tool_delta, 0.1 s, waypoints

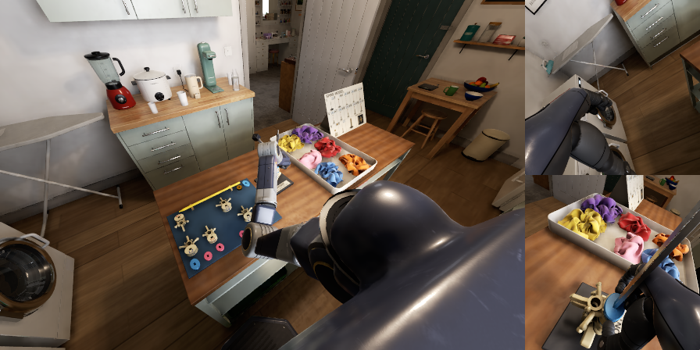R 61 571 633, -19 95 23, 77 0 64, 28, tips 15 17 107, 16 75 107, 6 45 63, -10 43 56, -22 42 50. L -564 264 48, 0 100 0, 64 0 -76, 96, tips 15 12 123, 21 -106 124, 4 -106 125, -13 -107 122, -28 -104 102. Base. Head -40 45. Camera 1537, 0 70 71, 100 0 0

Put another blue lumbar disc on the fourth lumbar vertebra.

R500500500500500501506t499496502i499506503m500498508r500498506l500498505 L500500500500500500500 B500500500 E500500
